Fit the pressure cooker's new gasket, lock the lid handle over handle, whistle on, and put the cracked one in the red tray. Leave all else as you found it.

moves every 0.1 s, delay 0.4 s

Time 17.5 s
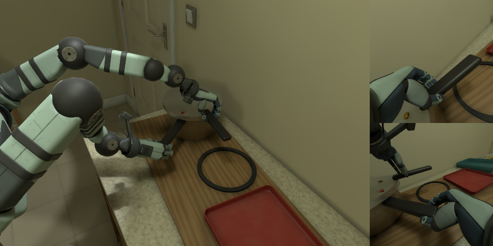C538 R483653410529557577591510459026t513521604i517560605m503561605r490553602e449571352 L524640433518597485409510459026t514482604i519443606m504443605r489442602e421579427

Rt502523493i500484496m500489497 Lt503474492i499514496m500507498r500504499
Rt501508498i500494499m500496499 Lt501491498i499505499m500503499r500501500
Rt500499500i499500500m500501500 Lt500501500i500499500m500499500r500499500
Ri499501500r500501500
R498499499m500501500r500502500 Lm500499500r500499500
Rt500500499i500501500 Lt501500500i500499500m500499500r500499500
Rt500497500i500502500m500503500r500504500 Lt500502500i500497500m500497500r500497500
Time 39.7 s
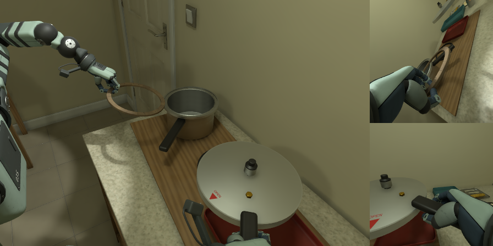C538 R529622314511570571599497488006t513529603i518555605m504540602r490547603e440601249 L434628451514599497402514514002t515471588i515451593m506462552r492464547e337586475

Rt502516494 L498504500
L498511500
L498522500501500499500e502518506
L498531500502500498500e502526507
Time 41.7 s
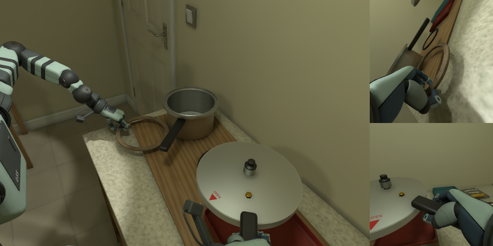C538 R529622314511570571599497488006t512529603i518555605m504540602r490547603e440601249 L437675454517598503403517517003t514473589i515452592m506462552r492464547e343604480

L498501500t501496499i501506497
Lt500501500i499500500
Li500499500
Lt500501500
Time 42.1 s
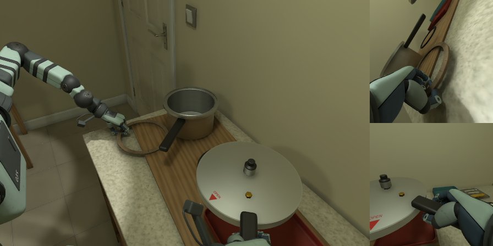C538 R529622314511570571599497488006t512529603i518555605m504540602r490547603e440601249 L437679454518598503403517517003t514473589i515452592m506462552r492464547e345604481

Li500500499
Lt500503500i500498499
Lt500507501i499492499m500501503r500501502
Rt504516495 Lt499511501i498486498m500501506r500502505
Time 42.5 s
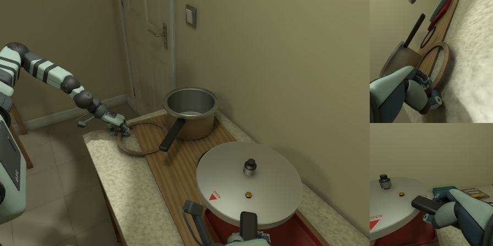C538 R529622314511570571599497488006t512529603i518555605m504540602r490547603e440601249 L436679454518598503403517517005t514474590i515450593m506462552r492464547e345604481

Lt499508500i498490499m500501507r500502505
Lt500503500i499495500m500501506r500501505
Lt500499500m500500504r500500504
Lt500498500
Li500501500m500500502
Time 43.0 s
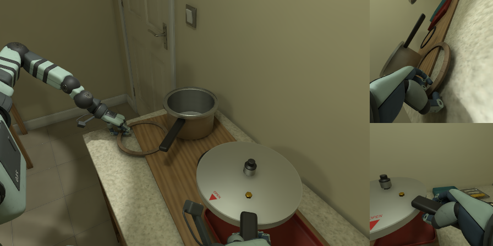C538 R529622314511570571599497488006t513529603i518555605m504540602r490547603e440601249 L437679454518598503403517517015t514481591i514443591m506463555r492465549e345604481

Lt500499500
hold
hold
L499495500
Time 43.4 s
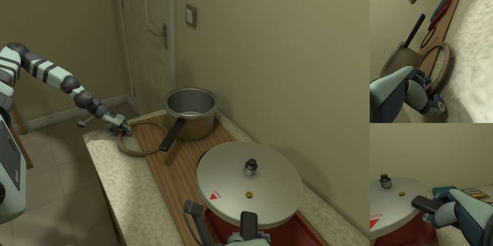C538 R529622314511570571599497488006t513529604i518555605m504539602r490547603e440601249 L437679454518598503403517517020t513483590i514438591m506464562r492466555e345604481

L499489500501500500500
L499479500
L500470499
L502461498499499501500
L504455497
L508453494500499502500
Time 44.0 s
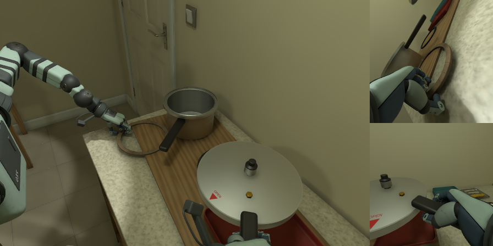C538 R529622314511570571599497488006t513529604i518555605m504539602r490547603e440601249 L437677454518598503403517517019t513483591i514438591m506464563r492466555e344604480

Rt502516495 L514453491500499503500
L522459487500498503500
L530468482499498503500
L538480477499498504500
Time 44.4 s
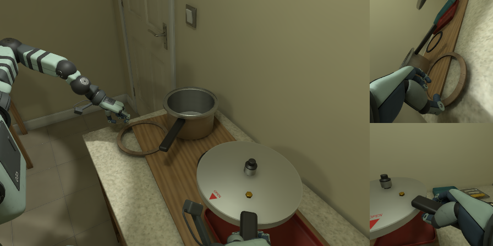C538 R529621314511569571599497488006t513529604i518555605m504539602r490547603e440601249 L438661453517598503403517516019t513483591i514438591m506464563r492466555e342599480

L542489474499498504500
L543495473499498504500
L544498473500498503500
L544499473500498503500e554493472
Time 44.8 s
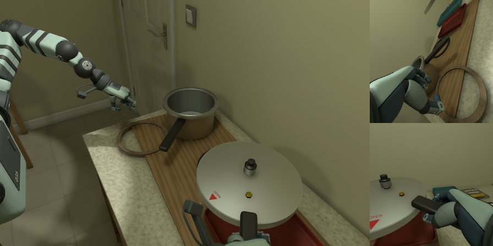C538 R529622314511570571599497488006t513528604i518555605m504540602r490547603e440601249 L448643447512599503402512513019t513483591i514438591m506464563r492466555e356580475

L543499474499498503500
L543500474499497503500
L544500473500498503500
L544501473500498503500
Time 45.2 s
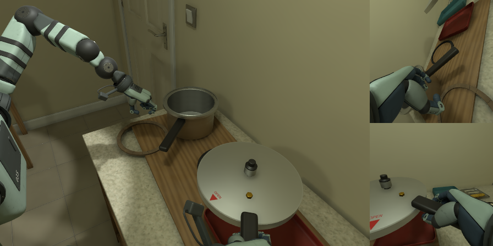C538 R529622314511570571599497488006t513529604i518555605m504540602r490547603e440601249 L468641435505600503401505510019t513483591i514438591m506464563r492466555e381568464

L543504475499497503500
L539513477499497503500
L534522480500498503500
L527532484500499502500
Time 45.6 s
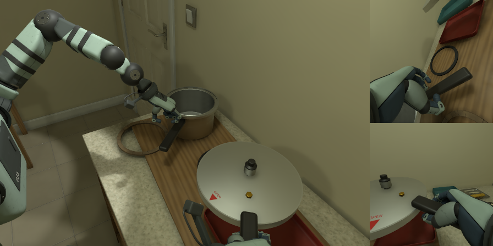C538 R529622314511570571599497488006t513529604i518555605m504540602r490547603e440602249 L488641423499600502400499506019t513483591i514438591m506464563r492466555e402568448

L519540488499499501500
L512544493499498501500
L507543496500499501500
L503533498
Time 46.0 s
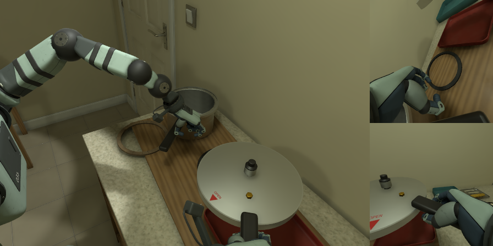C538 R529622314511569571599497488006t513529604i518555605m504540602r490547603e440602249 L504646413493600501400493503019t513483591i514438591m506464563r492466555e419577430

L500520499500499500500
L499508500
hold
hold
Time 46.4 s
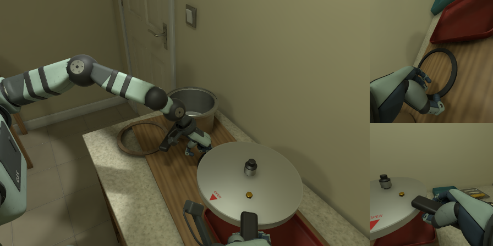C538 R529622314511570571599497488006t513529604i518555605m504540602r490547603e440602249 L513666408489599500401489501019t513483591i514438591m506464563r492466555e427592422

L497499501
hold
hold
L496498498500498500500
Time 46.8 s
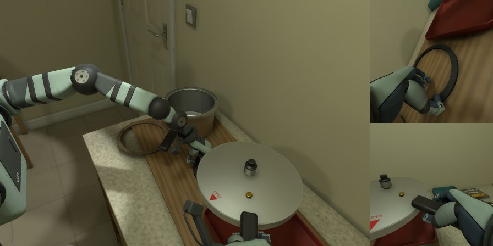C538 R529622314511569571599497488006t513529604i518555605m504540602r490547603e440602249 L513672407489599500401489500019t513483591i514438591m506464563r492466555e429597420

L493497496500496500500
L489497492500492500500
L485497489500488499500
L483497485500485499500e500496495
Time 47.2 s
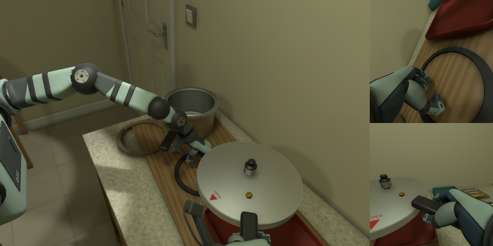C538 R529622314511569571599497488006t513529604i518555605m504540602r490547603e440602249 L513672407489599500401489500019t513483591i514438591m506464563r492466555e428596421

L482497484500484500500
L480500483500484501500
L480500482500484500500
L481500483500485500500
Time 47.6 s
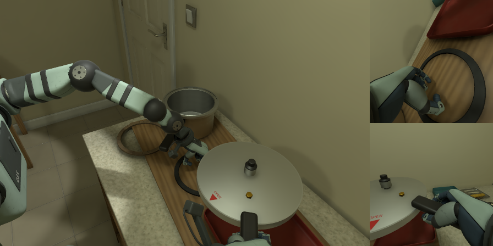C538 R529622314511570571599497488006t513529604i518555605m504540602r490547603e440602249 L510671404489599499401489488019t513483591i514438591m506464563r492466555e428593420

L482501485500487500500
L486501489500490500500
L490500493500494500500
L495500497500497500500
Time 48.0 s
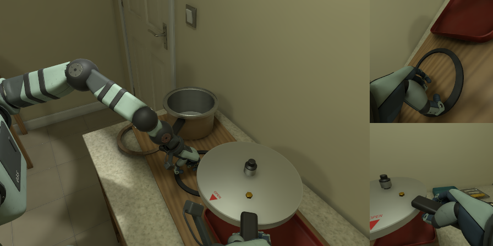C538 R529622314511569571599497488006t513529604i518555605m504540602r490547603e440602249 L502671396490599496407489464019t513483591i514438591m506464563r492466555e428591417

L497500499
hold
hold
Rt503516494m500499500 L498499501
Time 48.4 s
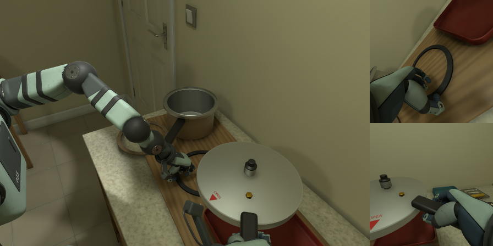C538 R529622314511569571599497488006t513529604i518555605m504540602r490547603e440601249 L497672391491599495414489450019t513483591i514438591m506464563r492466555e428591412

L498503502
L497507502
L497511502
L497514503
L497512502
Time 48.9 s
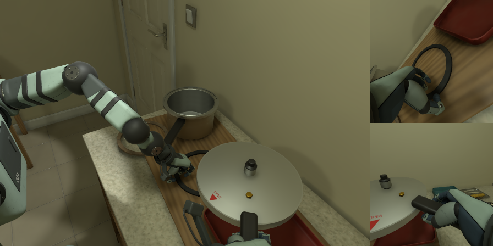C538 R529622314511570571599497488006t513529604i518555605m504540602r490547603e440601249 L496672390491599495415489449019t513483591i514438591m506464563r492466555e428591412

L497507501
L498504500
L498504500
Li500499501
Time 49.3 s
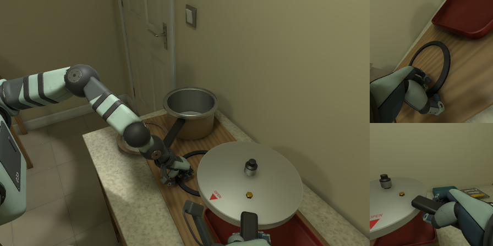C538 R529622314511569571599497488006t513529603i518555605m504540602r490547603e440601249 L496677391490599495415489449019t513483591i514438591m506464563r492466555e429594412

hold
hold
Li499498502
hold
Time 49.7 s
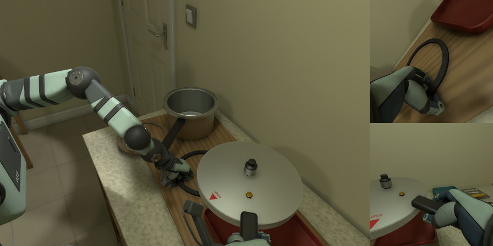C538 R529621314511569571599497488006t513529603i518555605m504540602r490547603e440601249 L496679392491599495415490449019t513483591i514439590m506464563r492466555e429595412

Lt501498500i500500502
Lt501495500i500504502
hold
Lt500496500i500504501
Li500504501
Lt500498500i500504501
Lt500498500i500504501
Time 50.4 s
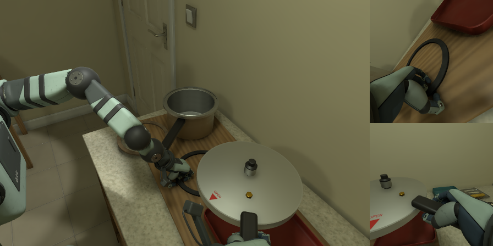C538 R529622314511569571599497488006t513529603i518555605m504540602r490547603e440601249 L496679392491600495415490449016t514481591i514440590m506464563r492466555e429595412

Lt500498500i500504501
Lt500497500i500505501
hold
Lt500498500i500505500
Lt500503500i501505500
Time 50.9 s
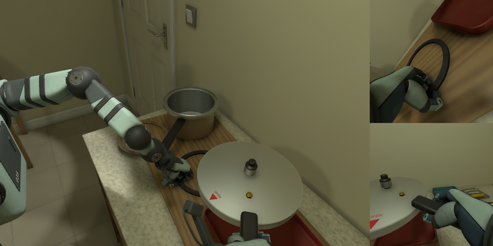C538 R529622314511569571599497488006t513529603i518555605m504540602r490547603e440601249 L496679392492600495415490449009t514476591i514444591m506464563r492466555e429595412

L496503499i501505500
Rt502515495m500498498 L496502499i500505500
hold
Lt500498499i500501499
Rm501500500 Lt501491497i501506497m500500498r500500499
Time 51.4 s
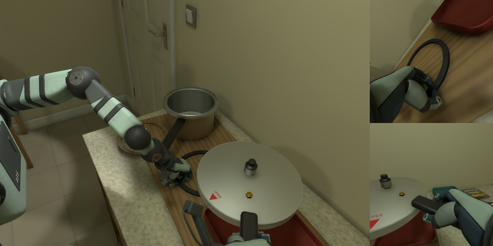C538 R529622314511569571599497488006t513529603i518555605m504540602r490547603e440601249 L496679392492600495415490449006t514474591i515447591m506464563r492466555e429595412

Lt502485493i503512493m500500497r500500497
Lt502482491i503516490
Rm500498499 L497502499m500500497
Lt502483491i504517490m500500497r500500498
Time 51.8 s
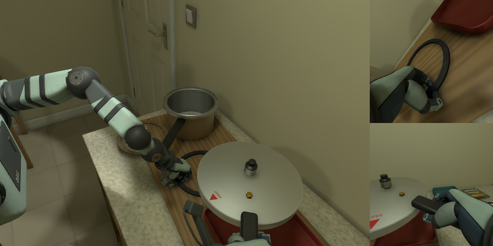C538 R529622314511570571599497488006t513529603i518555605m504539601r490547603e440601249 L496679392491599495415490449007t514477591i515450591m506464563r492466555e429595412

L497503499r500500498
Li503517489m500500497r500500498
Lr500500498
hold
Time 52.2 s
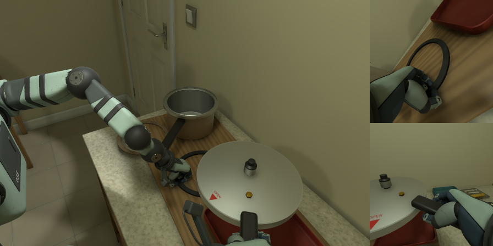C538 R529621314511569571599497488006t513529603i518555605m504540602r490547603e440601249 L496679392491599495415490449004t515473590i516450591m506464559r492466552e429595412

Lm500500498r500499498
hold
L498499500500500500500
Lm500499499r500499499
L498498499499500500500
L499490498
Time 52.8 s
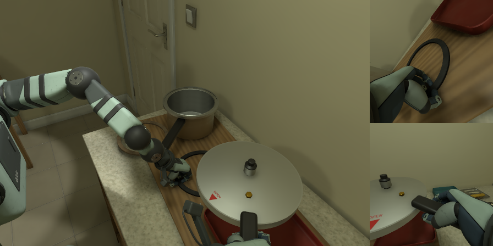C538 R529622314511569571599497488006t513529603i518555605m504539601r490547603e440601249 L496679392491599495415490449003t515473590i516450591m506464555r492465549e429595412

L502479498
L504467498
L504459499501500499500
L502452500502500497500i504518486m500499499
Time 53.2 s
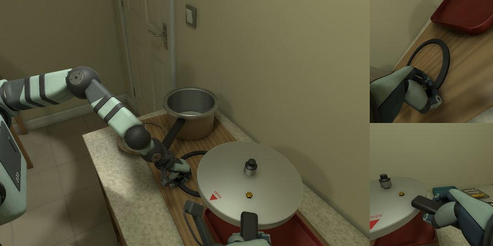C538 R529622314511570571599497488006t513529603i518555605m504539601r490547603e440601249 L496679391491599494415489449004t515473590i516450591m506463553r492464548e429595412

L499448502502500496500
L498445503503500496500
L497446504503500496500
L496447506502500496500
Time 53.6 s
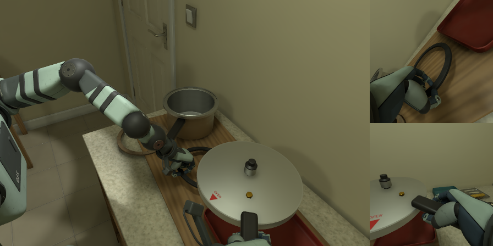C538 R529622314511569571599497488006t513529603i518555605m504539601r490547603e440601249 L498666390491599495415490449003t514472590i515450592m506463553r492464547e427588411

L495450513502501496500
L493459524502502496500e487482517
L490470535502504497500
L488483545501506498500
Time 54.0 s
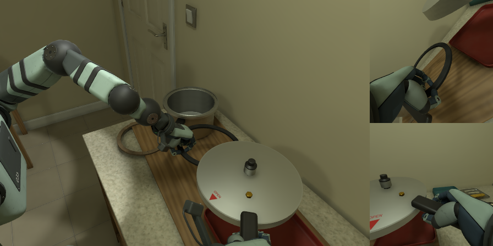C538 R529622314511569571599497488006t513529603i518555605m504539601r490547603e440601249 L499640391498600499414498449004t514472589i515450592m506462552r492464547e422575409

L487494551500507499500
L486501553500507499500
L486503552500506499500
L486503552500506499500t503485492
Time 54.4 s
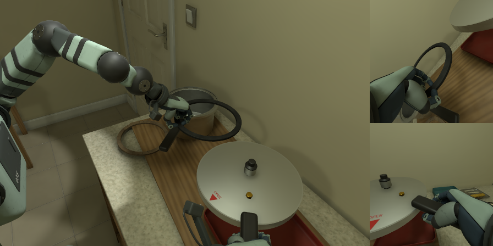C538 R529622314511569571599497488006t513529603i518555605m504539601r490547603e440601249 L496624403503600501412503453004t514472589i515450592m506462552r492464547e415566418

L486503553501507499500e478510540
L486504553501507499500
L486504552500506499500
L486503550500506499500
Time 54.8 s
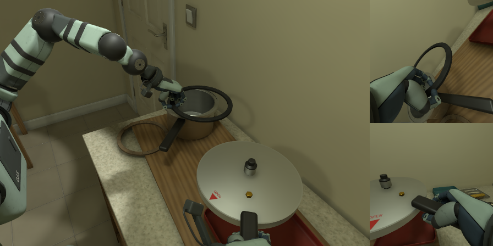C538 R529622314511570571599497488006t513529603i518555605m504539601r490547603e440601249 L491625427504600501407504462004t514472589i515450592m506462552r492464547e405564439

L487503545500506499500t503485493i505519485
L490502534500504499500
L493501522500502499500
L496500510
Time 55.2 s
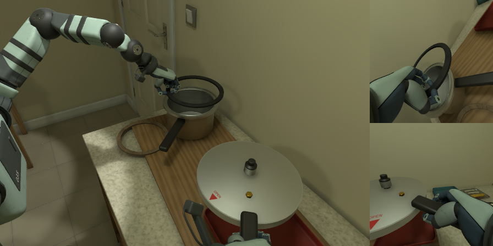C538 R529622314511569571599497488006t513529603i518555605m504539601r490547603e440602249 L486627450505600501404505472004t514473590i515450592m506462552r492464547e394568455

hold
hold
hold
Rt503515495i500486496m500499500 L498501500500500500500
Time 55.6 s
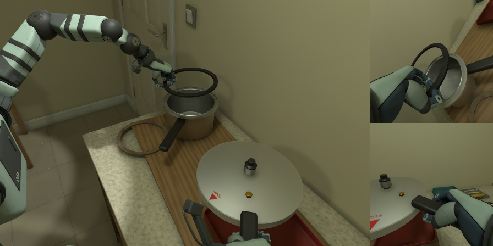C538 R529622314511570571599497488006t513529603i518555605m504539601r490547603e440602249 L483628463506600500403506478004t515473590i515451592m506462552r492464547e387571462

L499505500
L499510499500500501500
L500514498499500502500
L500518497499500502500
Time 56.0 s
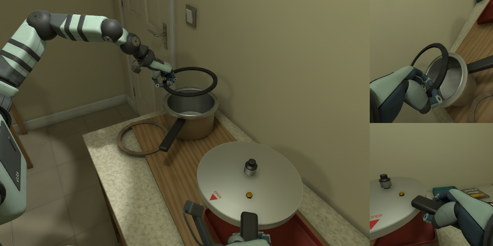C538 R529622314511569571599497488006t513529603i518555605m504539601r490547603e440602249 L483628463506600500403506478004t516474590i515451592m506462552r492464547e387572463

L500520497499500502500e509512502
L500519498499500502500
L499516499
L499511498499500501500t500484492
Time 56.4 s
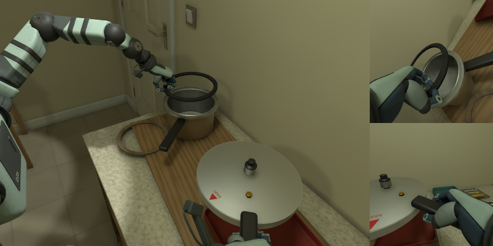C538 R529622314511570571599497488006t513529604i518555605m504540602r490547603e440602249 L484634462504600500403503478004t516474590i515451592m506462552r492464547e389573463

L498506499
L498503499
hold
hold
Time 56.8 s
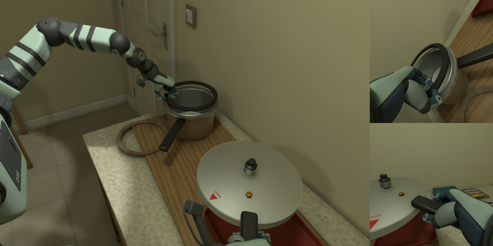C538 R529622314511570571599497488006t513529604i518555605m504540602r490547603e440602249 L484642461500600498403500478004t516474590i515451592m506462552r492464547e392577463

hold
L497500503
L497501505499500498500
L496501506
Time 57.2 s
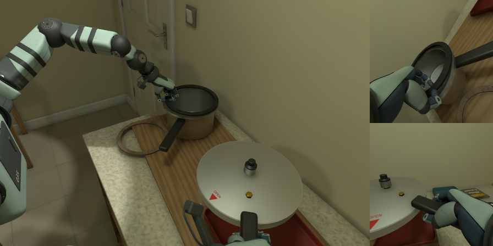C538 R529622314511569571599497488006t513529604i518555605m504540602r490547603e440602249 L484644461500600498403499478004t514473590i515451592m506462552r492464547e393578463

L496501506499500498500
Lt502484493i504518484
hold
hold
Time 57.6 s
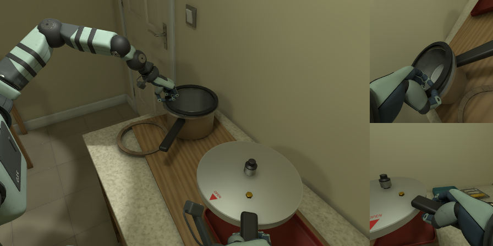C538 R529622314511569571599497488006t513529604i518555605m504540602r490547603e440602249 L484644462501600497403500478004t514473590i515451592m506462552r492464547e392578464

L498500501499500500500
L498501502
L498502503
L498503503499500500500
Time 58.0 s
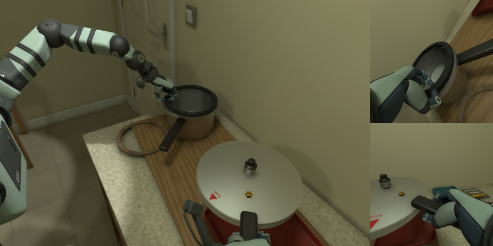C538 R529622314511570571599497488006t513529604i518555605m504540602r490547603e440602249 L484645463502600496403501478004t514474591i516451591m506462552r492464547e391579465

L498502502
L498501501t502487494i502514489
Lt501495498i501505497
Lt500501500i500499500
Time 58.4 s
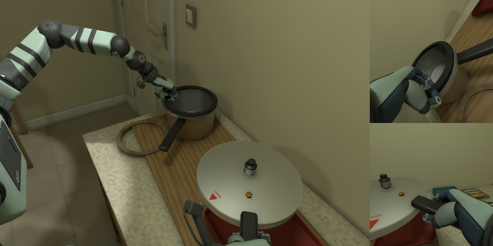C538 R529622314511569571599497488006t513529604i518555605m504540602r490547603e440602249 L484645463502600496403501478004t514474591i516451591m506462552r492464547e391580466

L498500500
Lt500502500
Li500498500
Lt500504500i500496500
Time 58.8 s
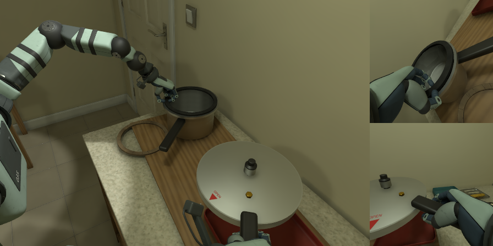C538 R529622314511570571599497488006t513529604i518555605m504540602r490547603e440602249 L484646464501600495403500478005t514474591i517451591m506462552r492464547e391580466

Lt500506500i499492500m500501503r500501503
Lt500503500i498493500m500502506r500501504
Lm500502506r500501505
Lm500501506r500501505
Lm500500504
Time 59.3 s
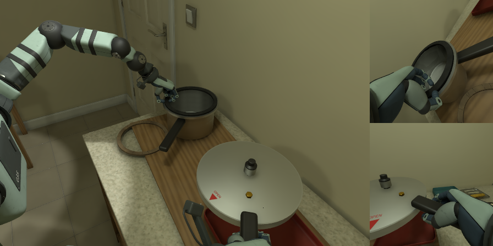C538 R529622314511569571599497488006t513529604i518555605m504540602r490547603e440602249 L484647464501600495403500478008t514476591i516449591m506462552r492464547e391580466

Lm500499503
Lr500500501
hold
L498498501r500500501
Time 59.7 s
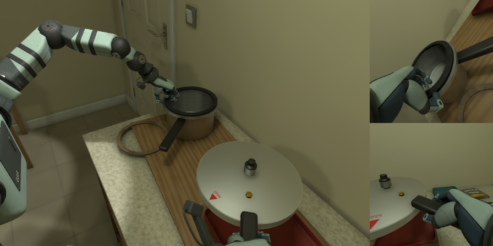C538 R529622314511570571599497488006t513529604i518555605m504540602r490547603e440602249 L484647464501600495403500478013t514479591i514442591m506464559r492466553e391580466

L498495501
L498491500
L498485500
L498481501
L498483501
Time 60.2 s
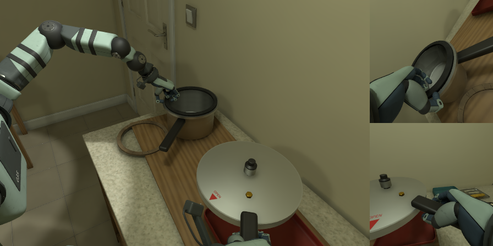C538 R529622314511570571599497488006t513529604i518555605m504540602r490547603e440602249 L484646464501600495403500478014t514479591i514442591m506463562r492466555e391580466

L498488500
L498494500
hold
hold
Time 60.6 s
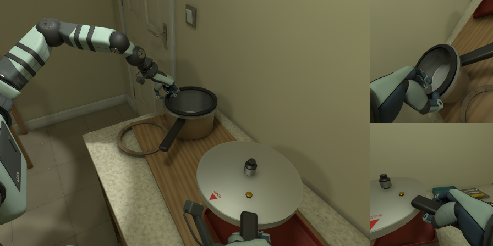C538 R529622314511570571599497488006t513529604i518555605m504540602r490547603e440602249 L484642464502600495403500478014t514479591i514442591m506463562r492466556e390578465

L500500504500503501500t500503499i499496500
L502500508501505503500t500504499
L504502515501508506500t500503500
L506503520501512508500
